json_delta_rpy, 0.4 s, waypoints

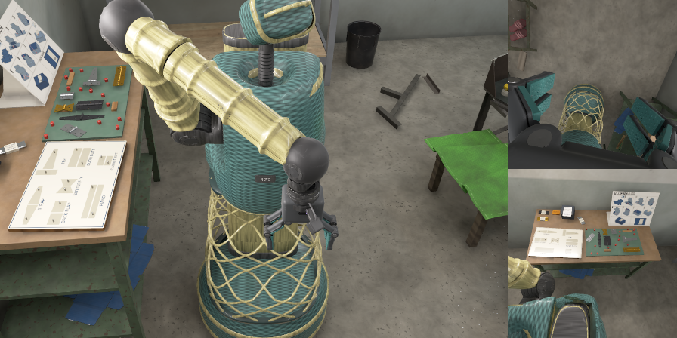R 618 67 337, 0 0 -100, 0 -100 0, 112. Base. Camera 1354 -22 1208, -74 -1 -67, -1 100 0

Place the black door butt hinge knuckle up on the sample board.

{"arm": {"position": {"x": 0.3, "y": -1.2, "z": -0.1}}, "base": {"forward": -0.4, "left": 0.0, "turn_left": -8.5}}
